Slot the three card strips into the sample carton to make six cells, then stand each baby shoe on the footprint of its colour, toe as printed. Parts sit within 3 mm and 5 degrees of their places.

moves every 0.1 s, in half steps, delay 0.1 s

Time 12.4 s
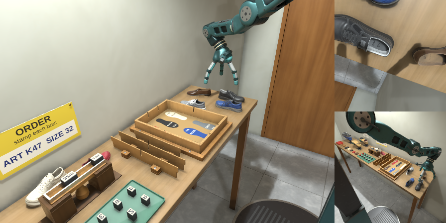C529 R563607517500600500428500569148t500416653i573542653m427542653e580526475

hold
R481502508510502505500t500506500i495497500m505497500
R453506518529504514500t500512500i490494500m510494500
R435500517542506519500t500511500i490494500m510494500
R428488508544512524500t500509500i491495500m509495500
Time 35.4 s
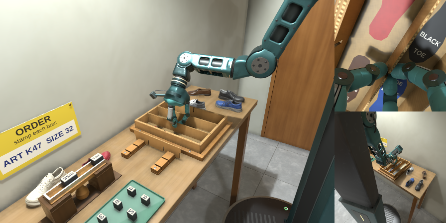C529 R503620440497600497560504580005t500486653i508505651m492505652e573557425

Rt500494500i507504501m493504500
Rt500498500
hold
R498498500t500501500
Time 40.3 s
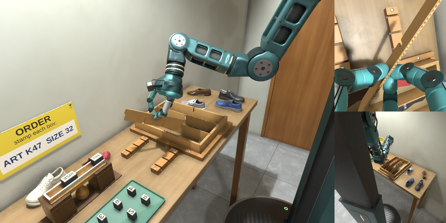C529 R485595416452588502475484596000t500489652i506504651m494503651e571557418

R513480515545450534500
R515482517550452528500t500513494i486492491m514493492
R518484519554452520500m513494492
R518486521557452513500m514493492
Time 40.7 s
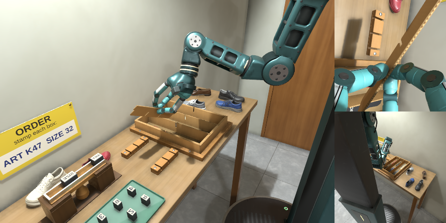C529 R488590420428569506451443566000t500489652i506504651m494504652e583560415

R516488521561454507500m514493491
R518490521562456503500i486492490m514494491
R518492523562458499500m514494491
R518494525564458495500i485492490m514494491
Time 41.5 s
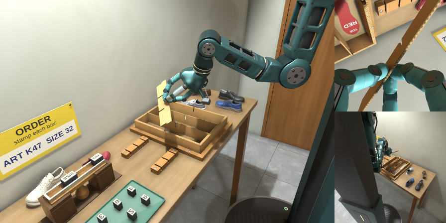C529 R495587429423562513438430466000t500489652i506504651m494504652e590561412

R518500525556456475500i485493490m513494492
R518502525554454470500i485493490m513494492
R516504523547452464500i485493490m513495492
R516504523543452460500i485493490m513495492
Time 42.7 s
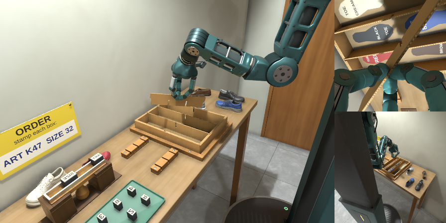C529 R506594444487599504524507403000t500489652i506504651m494504652e579559415

R509538511496428478500t499513493i484494490m513495493
R507544507499426490500t499513493i484494490m513496493
R506542503500438498500t499513493i483494490m513496493
R502532502500454502500t499513493i483494490m513496493
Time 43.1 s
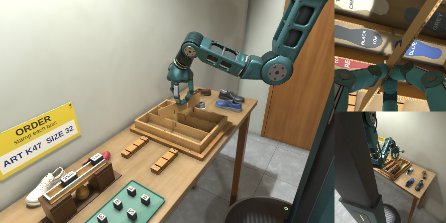C529 R507601446500600499565499424000t500489652i506503651m494504652e581559416

R500520500500474502500t499513493i483494489m513496493
Rt499513493i483494489m513496493
R500500500t499513493i483494489m513496493
Rt499513493i483494489m513496493
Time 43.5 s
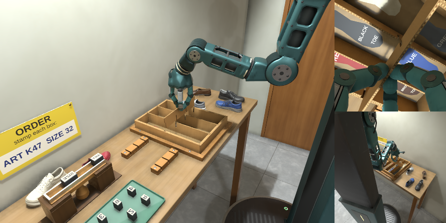C529 R508606446500600500580500440000t500489652i506503651m494504652e584560416

Rt499513493i483494489m513496493
Rt499513493i483494489m513496493
R502500500t499513493i483494489m513496493
Rt499513493i483494489m513496493
Rt499513493i482494489m513496493
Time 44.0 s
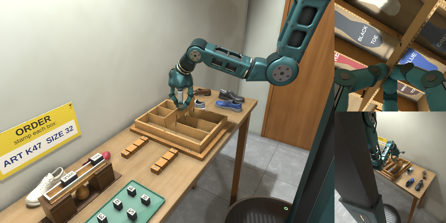C529 R508606446500600499580500440000t500489652i506503651m494504652e584560416

Rt499513493i482494489m513496493
Rt499513493i482494489m513496493
Rt499513493i482494489m513496493
R500502498502498502500t499513493i482494489m513496493
R500508496504498506500t499513493i482494488m513496492
R500516496504500506500t499513493i482494488m513496492
R500522498t499513493i482494488m513496492
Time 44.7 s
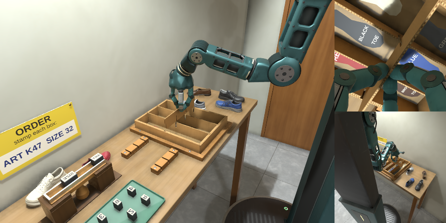C529 R508607445497600501580503440000t500489652i506503651m494504652e585560415

R500528500t499513493i482495488m513496493
R500532502i487492491m515492490
R500530502
R500524500
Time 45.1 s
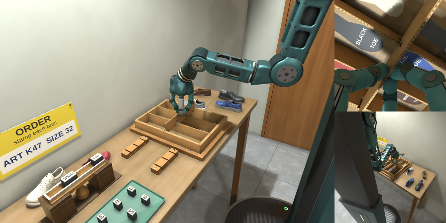C529 R508614445497600502580504440000t500489652i506504651m494504652e587561415

R500516500
hold
R500500500
hold
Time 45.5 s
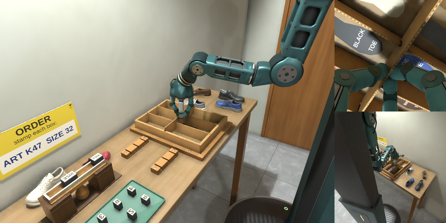C529 R508616445497600502580504440000t500489652i506504651m494504652e587561415

hold
R500508500
R500518500
R500522500
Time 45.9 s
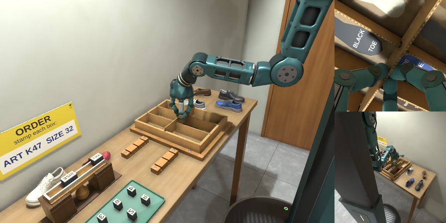C529 R508618445497600502580504440000t500489652i506504651m494504652e587561415

R500520500
R500512500
hold
hold
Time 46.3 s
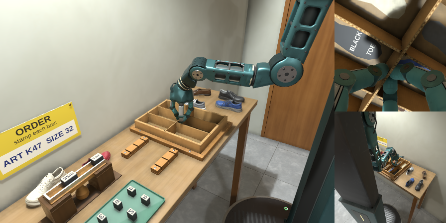C529 R508620445497600502580504440000t500489652i506504651m494504652e587561415

Rt500510495i489494493m511494493
Rt500503499i496498498m504498498
Rt500499500i501500500m499500500
Rt500499500m499501500
Rt500499500i501501500m498501500
Rt500498500i502501500m498501500
Rt500497499i503502500m497502500
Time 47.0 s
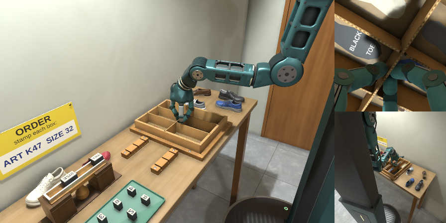C529 R508620445497600502580504440005t500486653i508504651m492505652e587561415

hold
Rt500499499m497502500
Rt500501500i502501501m497502500
Ri502501501
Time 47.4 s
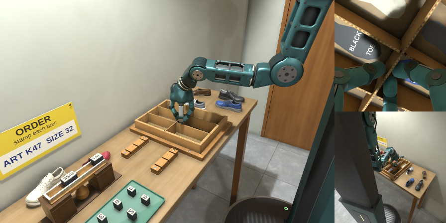C529 R508620445497600502580504440011t500484652i511506651m489507652e587561415

Ri502501501
R500494500m499501501
R502466500500508502500
R508438505502522504500i501501500
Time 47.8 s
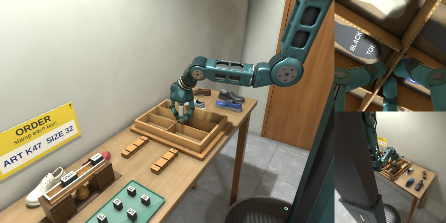C529 R508619445496600502580504440013t500485652i512507652m487507652e587561415

R532436519503544508500
R555450534503564512500t500499500
R568470543503574514500
R570488544503576514500
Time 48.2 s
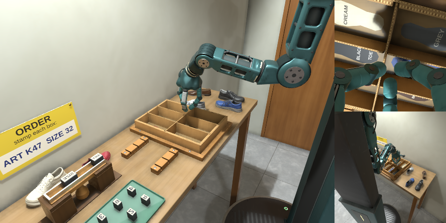C529 R516607451490599506552510415014t500485652i513507652m487508653e592561413

R568498543501576516500
R564500541499576516500
R561500539497576518500
R559500537496574520500
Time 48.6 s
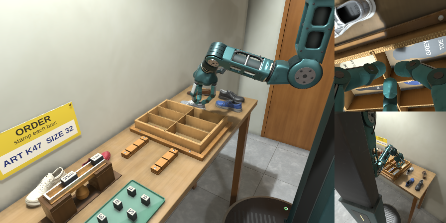C529 R530606460483598513497513401014t500484652i513508652m487508653e599561411

R559500537496574520500
R559500537494572521500
R559500535492572523500
R557500535492572525500
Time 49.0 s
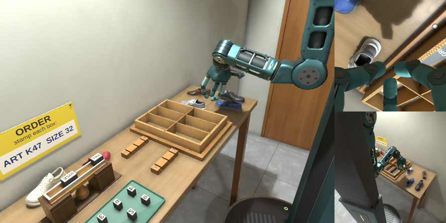C529 R543606468476595520444503417014t500484652i513508652m487508653e602561409

R557500535490572527500
R557500535488570527500
R559498537488568529500
R561498539486568529500
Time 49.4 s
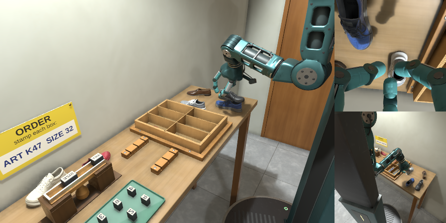C529 R555605476469591527411483457014t500484652i513508652m487508653e603561407

R564500541485568531500
R566500543483566532500
R572498546481564534500
R576498548481564534500
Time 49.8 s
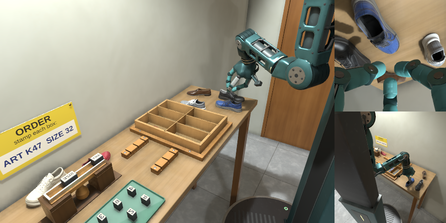C529 R571605486461586534412455513014t500484652i513508652m487508653e599561408

R570500544484554527500
R557500535488538521500
R534498521493520511500
hold
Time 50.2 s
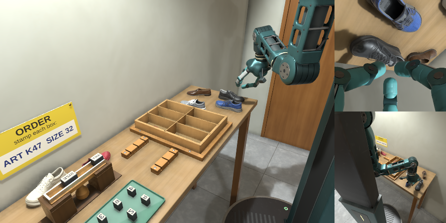C529 R582605494458582538428444542014t500484652i513508652m487508653e597561414

hold
R500500498500500500500
hold
hold
